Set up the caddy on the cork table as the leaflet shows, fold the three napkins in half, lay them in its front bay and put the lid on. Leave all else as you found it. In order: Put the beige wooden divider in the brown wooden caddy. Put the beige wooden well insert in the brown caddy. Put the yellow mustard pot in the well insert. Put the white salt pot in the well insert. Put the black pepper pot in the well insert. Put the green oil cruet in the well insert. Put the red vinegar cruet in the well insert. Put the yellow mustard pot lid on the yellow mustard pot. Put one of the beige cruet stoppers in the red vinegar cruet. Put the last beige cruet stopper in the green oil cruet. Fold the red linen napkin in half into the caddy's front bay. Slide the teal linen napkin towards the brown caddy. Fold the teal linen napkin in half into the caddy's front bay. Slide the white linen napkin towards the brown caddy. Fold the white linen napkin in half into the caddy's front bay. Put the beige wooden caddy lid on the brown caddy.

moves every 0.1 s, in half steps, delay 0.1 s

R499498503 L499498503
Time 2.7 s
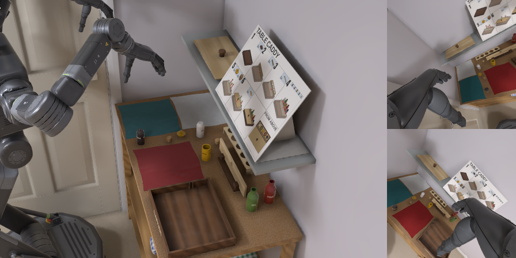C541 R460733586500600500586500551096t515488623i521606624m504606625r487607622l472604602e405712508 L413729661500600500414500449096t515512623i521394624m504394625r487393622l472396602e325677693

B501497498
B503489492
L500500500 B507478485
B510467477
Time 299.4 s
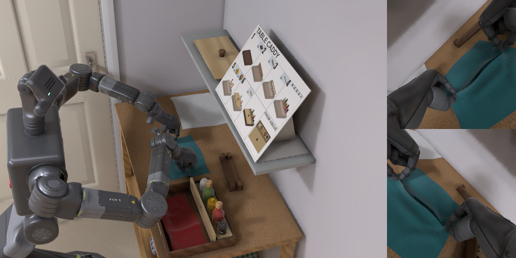C541 R495863612498600503588500547000t513536623i519544623m506545563r490543556l478542551e467821520 L481863657501600497400500493000t516460622i517446624m507455562r490457556l478458551e384805687

R497494499t501492501i497520502m500497509r500498508l501498507
R496496500500498500500t500490501i497521502m500499508r500499505l500499505
R495496503500496500500i498515501m500500506
R495498503m500500502r500500502l500500502
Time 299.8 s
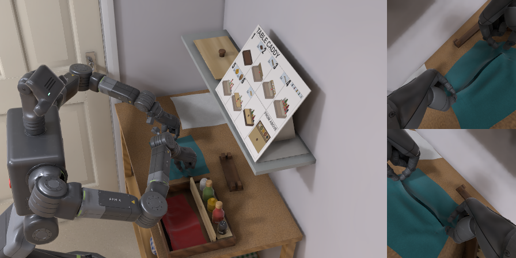C541 R495863613498600503588500548009t514529624i516564626m506543572r490541563l478540557e467820520 L481863657501600497400500493000t516460622i517446624m507455562r490457556l478458551e384805687

R495498503502496499500t501499500i499501500m500500501
R493500504502496499500r500500502
R493502504502496499500r500500502l501500501
R493504504500496500500
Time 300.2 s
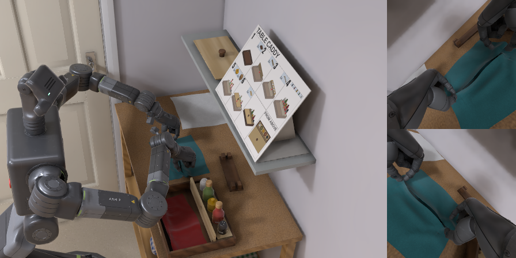C541 R494863614498600503586500550013t515527624i515567626m506543574r490541565l478540558e467821520 L481863657501600497400500493000t516460622i517446624m507455562r490457556l478458551e384805687

R496506500r500499501
R496508500500498500500t500501501
R497508499
R497508499
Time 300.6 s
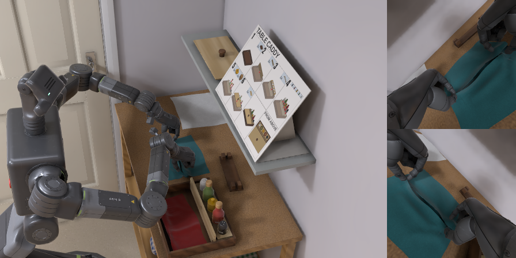C541 R493864614499600503586500552013t515527624i515567626m506543574r490540566l479540559e466822520 L481863657501600497400500493000t516460622i517446624m507455562r490457556l478458551e384805687

R499508498
R499508498
R499506498
hold
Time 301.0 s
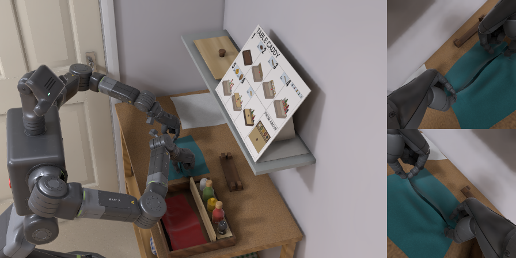C541 R493866615498600503585500552012t515528625i515567626m506543574r490540566l479540559e466823521 L481863657501600497400500493000t516460622i517446624m507455562r490457556l478458551e384805687

R498500497
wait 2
Rt500502500i500498500
Rt500505500i500494500
hold
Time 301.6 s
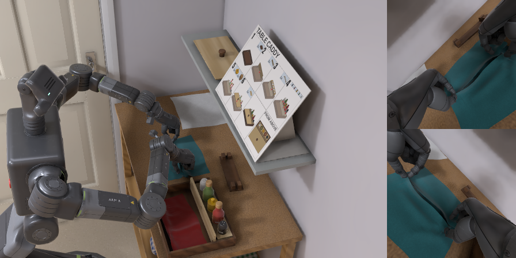C541 R493867614498600503585500552011t515529625i515566626m506543574r490540566l479540559e466823520 L481863657501600497400500493000t516460622i517446624m507455562r490457556l478458551e384805687

Rt500506500i500494500
Rt500507500i501493500
Rt500508499i501494500
Rt500504499i501493500
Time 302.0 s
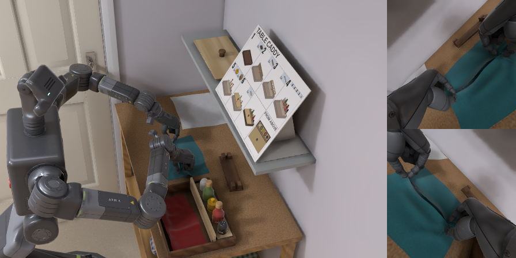C541 R493867614498600503585500552003t515532626i516559626m506543574r490540566l479540559e466823520 L481863657501600497400500493000t516460622i517446624m507455562r490457556l478458551e384805687

Ri501493499
R499500498i501492498
Ri501492498
hold
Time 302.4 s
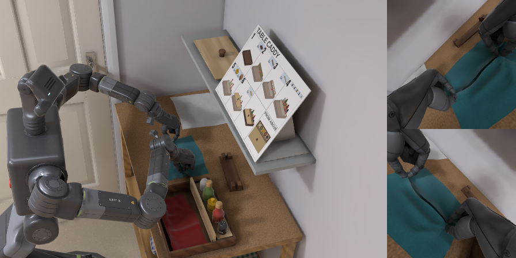C541 R493867614499600503585500552000t515536625i516553626m506543574r490540566l479540559e466823520 L481863657500600497400500493000t516460622i517446624m507455562r490457556l478458551e384805687

hold
Rt500506499
Rt501512497i502491497m500500498r500500498l500500499
Rt502517494i503485494m500500497r500500497l500500497
Rm500500497r500500497
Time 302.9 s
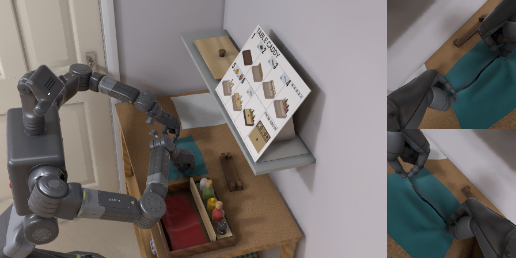C541 R493867614498600503585500552000t515536625i517551625m506543573r490540565l479540558e466823520 L481863657501600497400500493000t516460622i517446624m507455562r490457556l478458551e384805687

Rt501517494m500500497r500500497l501500498
Rm500500497r500500497l501501498
Rm500500497r500500497l501501498
Rm500500497r500500497l500500498
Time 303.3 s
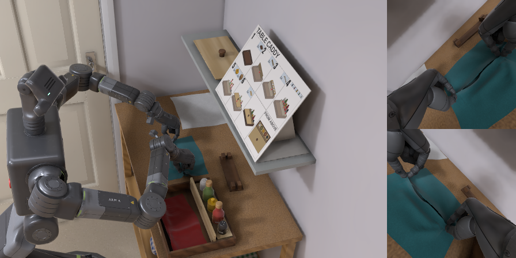C541 R493867614498600503585500552000t515536625i517550625m506543569r490540561l479540555e466823520 L481863657501600497400500493000t516460622i517446624m507455562r490457556l478458551e384805687

Rm500500497r500500497l500500498
Rm500500497l500500498
Rm500500497r500501498l500501498
Rm500501498
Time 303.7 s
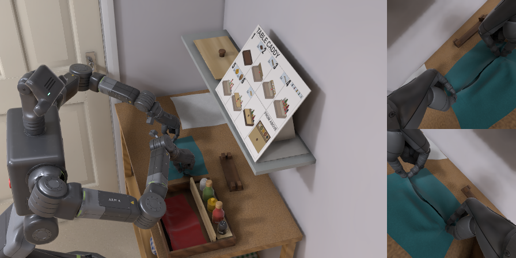C541 R493867614498600503585500552000t515536625i517550625m507543565r490540558l479541552e466823520 L481863657501600497400500493000t516460622i517446624m507455562r490457556l478458551e384805687

hold
Rm500501499r499501499l500501499
Rm500501499
Rr499501499
Rr500502499
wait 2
R499496498
R499494498
R499490498
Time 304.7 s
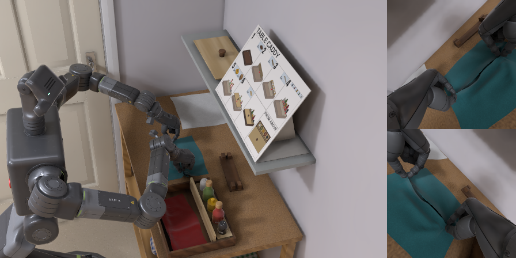C541 R493867614498600503585500552000t515536625i517550625m506545563r490543556l478542551e466823520 L481863657501600497400500493000t516460622i517446624m507455562r490457556l478458551e384805687

R499488498
R499484498
R498482497
R499480498 L499494498
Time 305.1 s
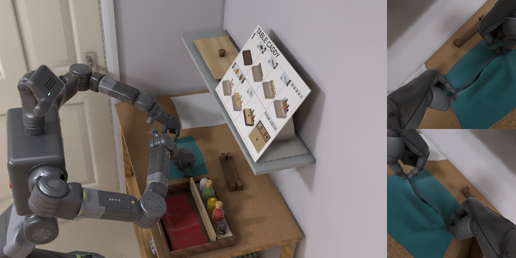C541 R493864614499600503585500552000t515536625i517550625m506545563r490543556l478542551e466822520 L481863657501600497400500493000t516460622i517446624m507455562r490457556l478458551e384805687

R499480498 L499490498
R499478498 L499482498
R498478497 L498478497
R499476498 L498474497
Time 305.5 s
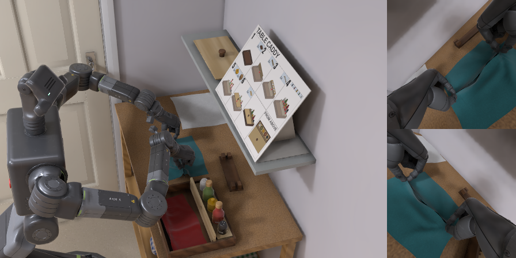C541 R493861614498600503585500552000t515536625i517550625m506545563r490543556l478542551e467820521 L481861657501600497400500492000t516460622i517446624m507455562r490457556l478458551e384805688

R499476498 L498474497
R499474498 L499476498
R498476497 L499478498
R499482498 L499482498
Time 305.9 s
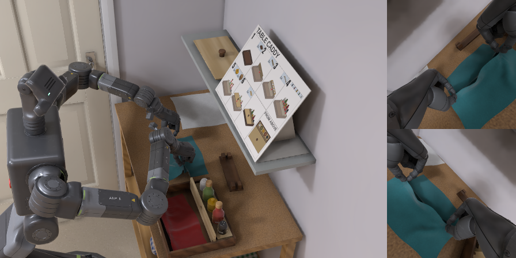C541 R493857614499600503585500552000t515536625i517550625m506545563r490543556l478542551e467819521 L480857657501600497400500493000t516460622i517446624m507455562r490457556l478458551e384803688

R499486498 L499484498
hold
hold
hold
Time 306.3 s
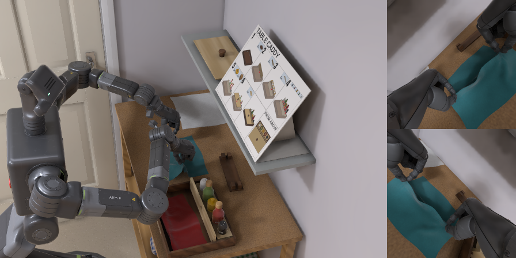C541 R493855615498600503585500552000t515536625i517550625m506545563r490543556l478542551e468818521 L480855657501600497400500493000t516460622i517446624m507455562r490457556l478458551e384803688

R501502497 L501500497
R503506498t501513496i502489496m500500502r500500501l500499501 L503504498t501492497i502509497m500500502r500500501l500500501
R502508499t500504498i500501499m500499506r500497503 L503508498t500501500i500499500m500501505r500502504
R499508498t500495499i499512500m500499509r500498505l501498505 L501508497t500510501i499491501m500502509r500502508l501503505
Rt500493500i498515500m500500506r500498508l501498507e502496499 Lt499512502i498488502m500501505r500501504l501502504
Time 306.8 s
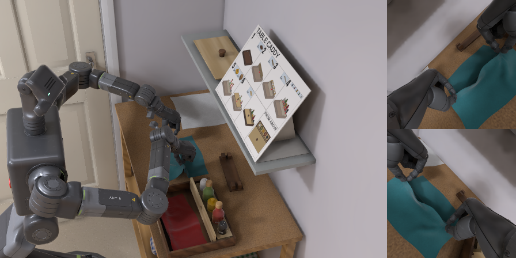C541 R494856615498600503585500552000t515536624i517552626m506544568r490541559l478541553e467818521 L481857657500600497400500493000t516462623i517444624m507456567r490459560l478459553e384803688

Rt500492500i498515499m500500506 Lr500500502l500501503
R501494497i499508500r500500504l500499504 L499496498m500500502r500500502l500500502
R499492498i500502500m500500502r500500502l500500502 L497492499
R492490495501500502500m500500501 L491490496498500501500l500500502
